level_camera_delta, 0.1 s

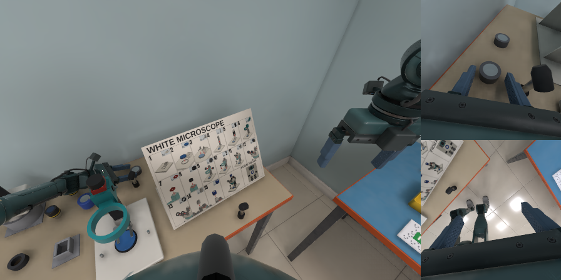R 305 282 249, -1 100 0, 100 1 -2, 110. L -341 585 461, 65 46 61, 68 0 -73, 56. Base. Camera 613, 0 66 75, 100 0 0

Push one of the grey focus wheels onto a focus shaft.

R500500500 L512509512500500500500
